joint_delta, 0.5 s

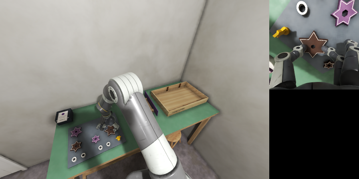R joints -27 42 4 103 -16 40 -40, 530 275 43, 0 0 -100, 44 90 0, 50, tips 0 -38 176, 30 105 171, 0 35 178, -30 105 171. Torso joints 773. Base. Camera 25 145 854, 77 -11 -63, -15 -99 0

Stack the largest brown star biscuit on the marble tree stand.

R534397519516478605421485t500514496i500494504m500477493r500494504 B500500500
